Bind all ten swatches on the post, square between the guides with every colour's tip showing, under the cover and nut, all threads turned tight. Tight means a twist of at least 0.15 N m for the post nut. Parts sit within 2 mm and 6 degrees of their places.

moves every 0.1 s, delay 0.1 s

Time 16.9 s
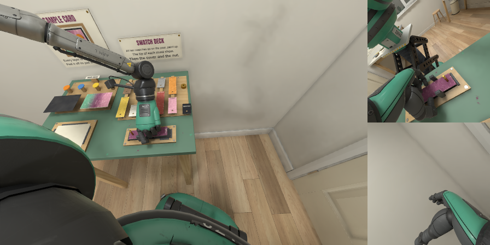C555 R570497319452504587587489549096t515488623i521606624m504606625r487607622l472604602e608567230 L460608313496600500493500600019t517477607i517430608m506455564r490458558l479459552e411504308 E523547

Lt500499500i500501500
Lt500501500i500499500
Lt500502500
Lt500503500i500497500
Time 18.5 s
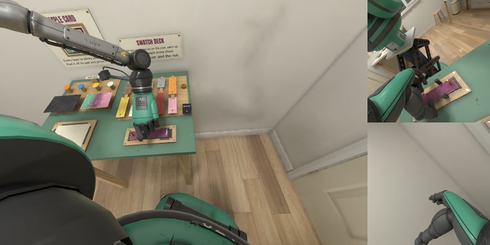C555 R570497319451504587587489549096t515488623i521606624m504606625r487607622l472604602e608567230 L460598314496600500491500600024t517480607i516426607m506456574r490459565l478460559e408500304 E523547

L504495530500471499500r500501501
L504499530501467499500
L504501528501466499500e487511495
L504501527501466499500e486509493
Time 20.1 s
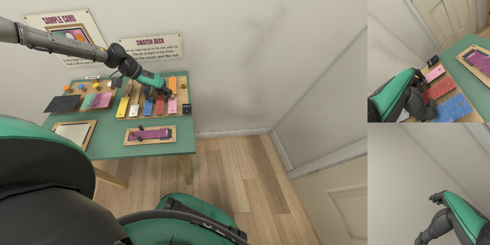C555 R570497319452504587587489549096t515488623i521606624m504606625r487607622l472604602e608567230 L466605353500600500400500494024t517480607i516426607m506456574r490460566l479460560e401507302 E523547

hold
hold
L501504499
L501508499
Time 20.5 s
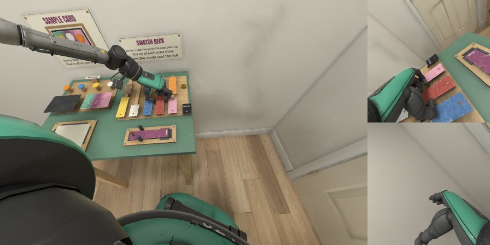C555 R570497319452504587587489549096t515488623i521606624m504606625r487607622l472604602e608567230 L466605353500600500400500495024t517480607i516426607m506456574r490460566l479460560e401507302 E523547

L500509499
L500507500
L500505500
L500503499500501500500t500497499i500502500
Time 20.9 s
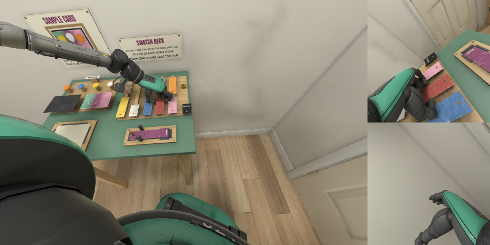C555 R570497319452504587587489549096t515488623i521606624m504606625r487607622l472604602e608567230 L466609353500600500400500495024t517480607i516426607m506456574r490460566l479460560e401509303 E523547

L500501499t500494499i500505500
Lt500495500
Li500505500
L500500500t500501500i500501500
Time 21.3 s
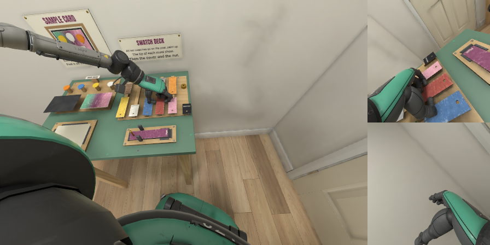C555 R570497319452504587587489549096t515488623i521606624m504606625r487607622l472604602e608567230 L466609353500600500400500496018t517476607i517429608m506456574r490460566l479460560e401509303 E523547

Lt500499499i501503499m500500498r500500498l500500498
Lt500498499m500500497r500500497
L500498500t500496499i501504499m500500497l501500497
L500495500m500500497r500500497
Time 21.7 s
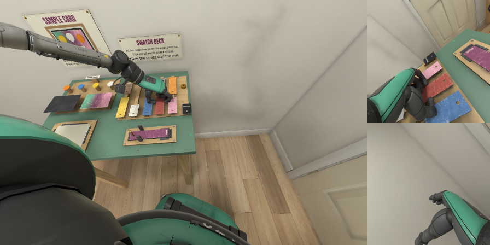C555 R570497319452504587587489549096t515488623i521606624m504606625r487607622l472604602e608567230 L466609353500600500400500495019t517477606i517430607m506456572r490460564l479460558e401509303 E523547

L500487500m500500497r500500497l501500498
L500479498500501500500t500496499i500504499m500500497l500500498
L499472492500510500500m500500497r500500497l500500498
L499471485499520501500
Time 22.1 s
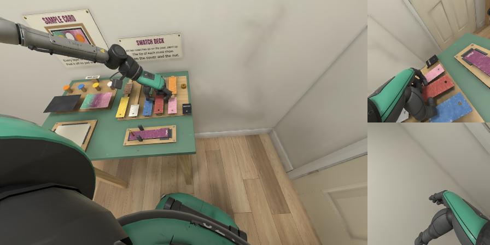C555 R570497319452504587587489549096t515488623i521606624m504606625r487607622l472604602e608567230 L466603353500600500400500497018t517477607i517430608m506456568r490460561l479460555e401507301 E523547

L498478477499528501500m500500497r500499498l500499498e497498496
L498487473499532501500e500500500
L498495471498534501500e503502504
L498498472498535502500m500499499r500499499l500499499
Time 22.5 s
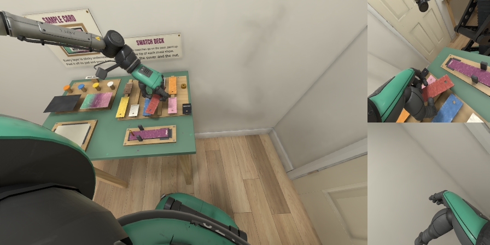C555 R570497319452504587587489549096t515488623i521606624m504606625r487607622l472604602e608567230 L465595343499600500406499535018t517477607i517430608m506456565r490459559l479459553e399505299 E523547

L498500473498535502500
L498501473499534501500
L498501473499534501500r499499499
L498500473499534501500
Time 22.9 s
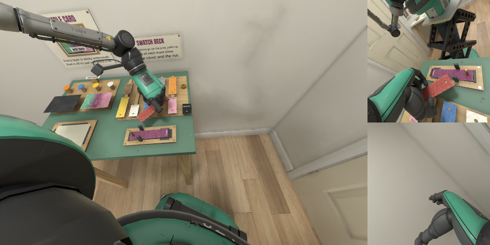C555 R570498319452504587587489549096t515488623i521606624m504606625r487607622l472604602e608567230 L464596331497600500439498579019t517477607i517430608m506455564r490458558l478458552e404503303 E523547

L498500471498534501500
L498501470498532501500
L498501471499528501500
L498500474499523501500
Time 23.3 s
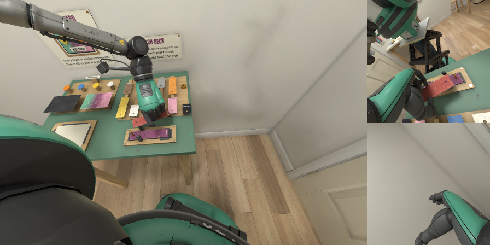C555 R570498319452504587587489549096t515488623i521606624m504606625r487607622l472604602e608567230 L464596319495600500479499598019t517477607i517430608m506455564r489458558l478458552e409501305 E523547

L498500480499516501500
L499500487500509501500
L500500493
L500500498500501500500
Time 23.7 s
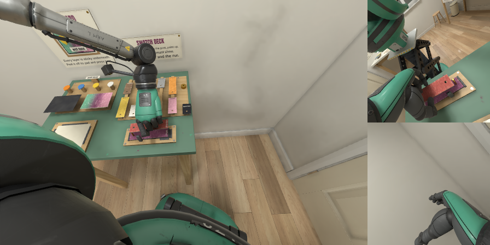C555 R570498319452504587587489549096t515488623i521606624m504606625r487607622l472604602e608567230 L463596313494600500495499600019t517477607i517430608m506455564r489458558l478458552e410499305 E523547

hold
hold
L495501499
L491502499
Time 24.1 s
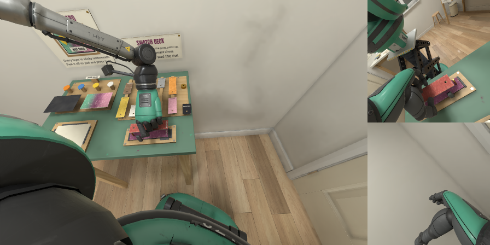C555 R570498319452504587587489549096t515488623i521606624m504606625r487607622l472604602e608567230 L463596313495600500495500600019t517477607i517430608m506455564r489458558l478458552e410499305 E523547

L488504499500499500500
L489504499
L493504500
L497503500
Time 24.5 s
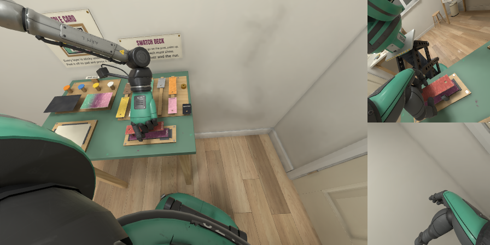C555 R570498319452504587587489549096t515488623i521606624m504606625r487607622l472604602e608567230 L459598313495600500494500600019t517477607i517430608m506455564r489458558l478458552e407500303 E523547

L499504500
L500504500
L500504500
L500504500
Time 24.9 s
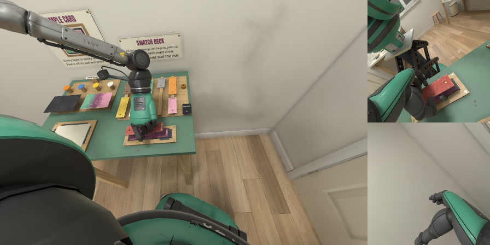C555 R570498319452504587587489549096t515488623i521606624m504606625r487607622l472604602e608567230 L458600313495600500494500600019t517477607i517430608m506455564r489458558l478458552e407501304 E523547

hold
hold
hold
L500502499
L500505499
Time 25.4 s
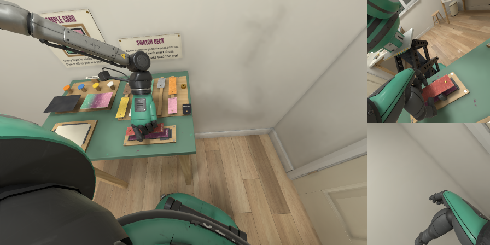C555 R570498319452504587587489549096t515488623i521606624m504606625r487607622l472604602e608567230 L458600313495600500494500600019t517477607i517430608m506455564r489458558l478458552e408501305 E523547

L500510500
L500514501
L500516500
L500514500
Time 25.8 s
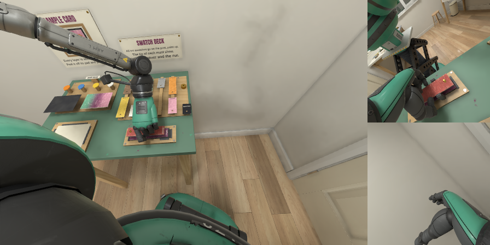C555 R570498319452504587587489549096t515488623i521606624m504606625r487607622l472604602e608567230 L458604313494600500494500600019t517477607i517430608m506455564r489458558l478458552e409502306 E523547

L500509500
L500505500t501497499
L500502500t500499500i500501500
Lt500501500i500499500
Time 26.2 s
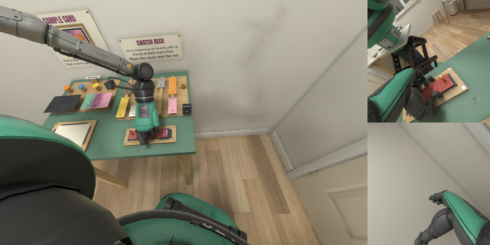C555 R570498319452504587587489549096t515488623i521606624m504606625r487607622l472604602e608567230 L458608313494600500494500600019t517477607i517430608m506455564r489458558l478458552e411504308 E523547

Li500498500
Lt500503500i500497500
Lt499503500i499496500m500501504r500500502l500502502
Lm500501507r500500504l500501502
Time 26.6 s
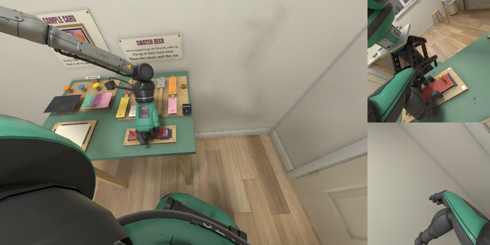C555 R570498319452504587587489549096t515488623i521606624m504606625r487607622l472604602e608567230 L458609313495600500494500600021t517478607i517429608m506455564r489458558l478458552e411504308 E523547

Lm500501507r500501503l501503504
Lm500500505r500500502
L500498500m500500503r500500502l501502503
L500494500m500500502r500500502l500500502e496499497
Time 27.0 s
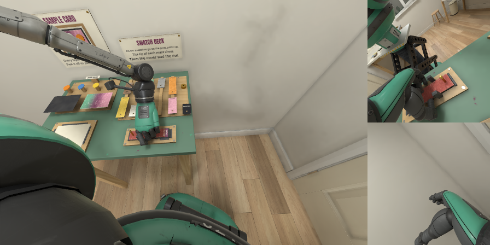C555 R570498319452504587587489549096t515488623i521606624m504606625r487607622l472604602e608567230 L458609313495600500494500600024t516480607i516426608m506456572r490458561l479462556e411504308 E523547

L500484499r500500502e492497493
L500475500r500500502l500500501
L501471504500499500500r500500502l501500501
L503474510500496500500l501499501
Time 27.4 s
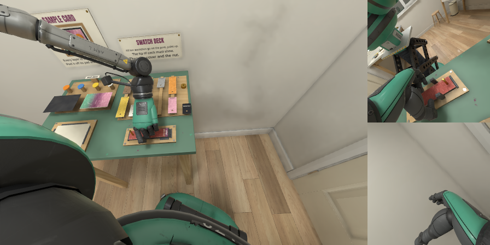C555 R570497319452504587587489549096t515488623i521606624m504606625r487607622l472604602e608567230 L458601313495600500494500600024t516480607i516426608m506457574r490459564l478462558e407501304 E523547

L508482525500488500500r500501501
L512490539500480500500l500499501
L514497549500472499500r500501501
L515500551501466499500
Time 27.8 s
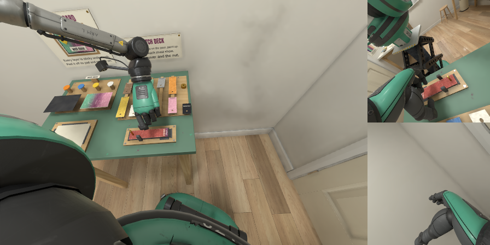C555 R570497319452504587587489549096t515488623i521606624m504606625r487607622l472604602e608567231 L461595322495600499479500598024t516480607i516426608m506457574r490459565l479461559e408501305 E523547

L514501550502464499500
L513501547502463499500
L513501545502463498500
L513502545502463498500
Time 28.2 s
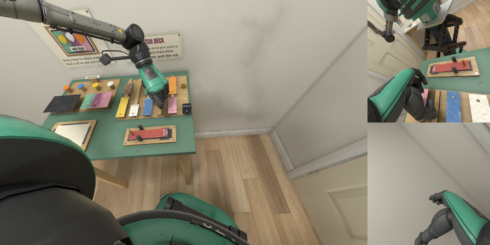C555 R570497319452504587587489549096t515488623i521606624m504606625r487607622l472604602e608567230 L467595344496600498431499572024t516480607i516426608m506457574r490460566l479461560e412505309 E523547

L513502547502463499500
L514502548502463499500
L515503550502465499500
L515506550502467499500
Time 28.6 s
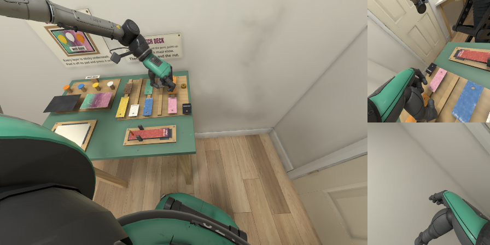C555 R570497319452504587587489549096t515488623i521606624m504606625r487607622l472604602e608567230 L472596361498600498406499535024t516480607i516426608m506457574r490460566l479461560e415506311 E523547

L512513544502474499500
L510519534502481499500
L506520520501490499500
L503516508501496500500
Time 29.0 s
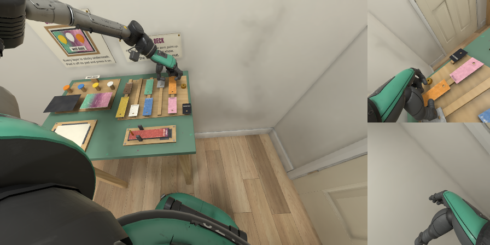C555 R570497319452504587587489549096t515488623i521606624m504606625r487607622l472604602e608567230 L478602380500600499400500496024t516480607i516426608m506457574r490460566l479461560e424512317 E523547

L500510502
hold
hold
hold
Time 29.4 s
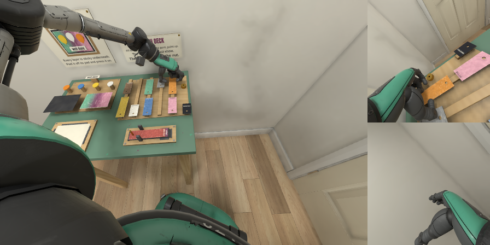C555 R570497319452504587587489549096t515488623i521606624m504606625r487607622l472604602e608567230 L478605381500600500400500495024t516480607i516426608m506457574r490460566l479461560e424514318 E523547

L501504499
L501508498
L501510498
L501508499
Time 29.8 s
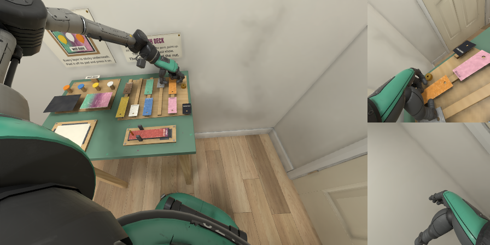C555 R570497319452504587587489549096t515488623i521606624m504606625r487607622l472604602e608567230 L478607380500600500400500495024t516480607i516426608m506457574r490460566l479461560e425515318 E523547

L501505500
L500503500t501498500i501503500
Lt501496500i501505500
Li501505500
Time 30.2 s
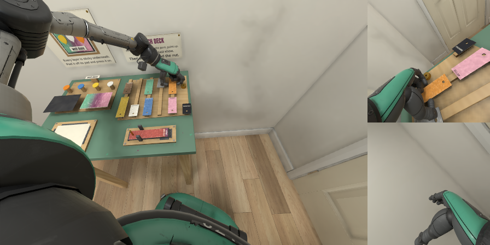C555 R570497319452504587587489549096t515488623i521606624m504606625r487607622l472604602e608567230 L479609380500600500400500495023t516480607i517427608m506457574r490460566l479461560e425516318 E523547

Li500505500
Li500501500
Lt500499499i500503499r500500499l500500499
Lt500497498i501504498m500500497r500500497l501500497
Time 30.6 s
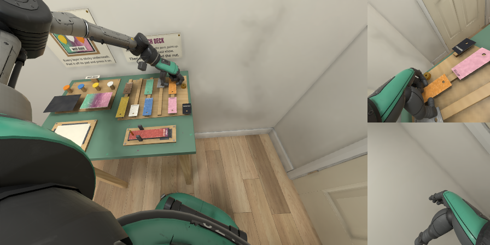C555 R570497319452504587587489549096t515488623i521606624m504606625r487607622l472604602e608567230 L479609380500600500400500495019t517477607i517431608m506457574r490460566l478461560e425516318 E523547

L500498499
L500495499t500496499i501505498m500500497r500500497
L500485499500501500500m500500497r500500497l500500498e495494497
L499476497500502500500m500500497l500500498
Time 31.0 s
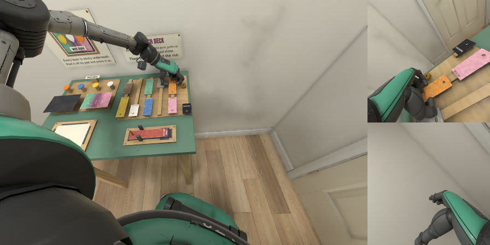C555 R570497319452504587587489549096t515488623i521606624m504606625r487607622l472604602e608567230 L479608380500600500400500495018t517477607i517431608m506456571r490460563l479461557e425515318 E523547

L497469490500507500500m500500497r500500497l500500498
L495470479499515500500m500500497r500499497l501499498
L492478465499524501500
L488489454499530501500m500499497l500499498
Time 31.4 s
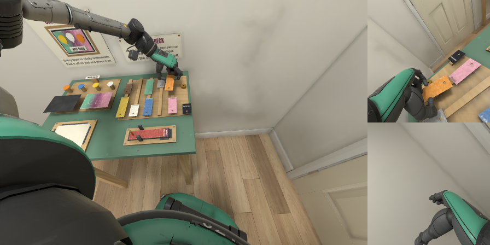C555 R570497319451504587587489549096t515488623i521606624m504606625r487607622l472604602e608567230 L478597375500600500400500510018t517477607i517431608m506456567r490459559l479460554e421510315 E523547

L487497448498534501500
L487500448498537502500r500499499l500499499
L488501450498538502500
L488501452498538502500
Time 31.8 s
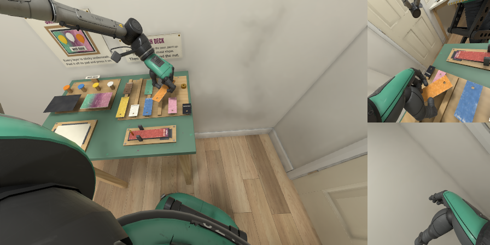C555 R570497319451504587587489549096t515488623i521606624m504606625r487607622l472604602e608567230 L472595352497600500420498560019t517477607i517431608m506455564r490458558l479459552e415505311 E523547

L488501452498538502500e495495495
L488501450498538502500
L487501448498537501500
L487501447498535501500
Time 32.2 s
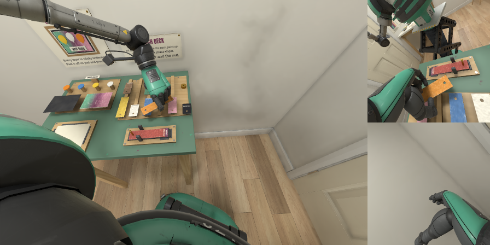C555 R570497319451504587587489549096t515488623i521606624m504606625r487607622l472604602e608567230 L468595335496600500455498589019t517477607i517431608m506455564r490458558l479459552e413503309 E523547

L488502451498529502500
L490501458498522502500
L492501470499514501500
L495500481499508500500
